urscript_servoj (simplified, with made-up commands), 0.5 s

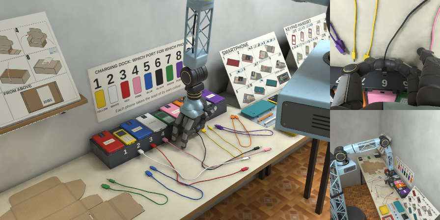R joints 23 72 0 97 -5 8 -91, 641 -249 28, 4 -4 -100, 29 96 -2, 0, tips 0 -12 158, 30 93 176, 0 7 161, -30 94 176. Torso joints 793. Base. Camera 17 808 822, 52 -71 -48, -83 -55 -8
servoj([0.3944, 1.2522, -0.0043, 1.6991, -0.0864, 0.1358, -1.5852])
rq_move(255)
set_thumb([0.000, -0.012, 0.158])
set_index([0.030, 0.093, 0.176])
set_middle([0.000, 0.007, 0.161])
set_ring([-0.030, 0.094, 0.176])
set_torso([0.793])
set_base([0.000, 0.000, 0.0000])

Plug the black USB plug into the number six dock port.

servoj([0.4135, 1.2545, 0.0128, 1.6831, -0.0926, 0.1494, -1.5932])
set_thumb([0.000, -0.005, 0.154])
set_index([0.030, 0.094, 0.176])
set_middle([0.000, -0.004, 0.154])
set_base([0.000, 0.000, -0.0001])
